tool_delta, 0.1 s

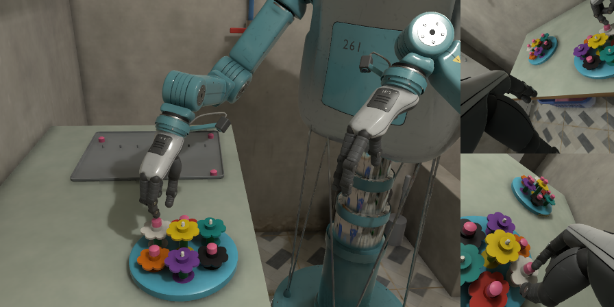R -117 418 611, -1 100 -2, -46 -2 -89, 14, tips 15 26 124, 15 66 125, 7 44 74. L 214 300 549, 0 100 0, 69 0 72, 96, tips 15 12 123, 21 -106 124, 4 -106 125. Base. Camera 1290, 1 44 90, 100 -2 0

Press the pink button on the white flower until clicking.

R499499496502500500503t500500500i499505501m500500500 L500499499 B500500500
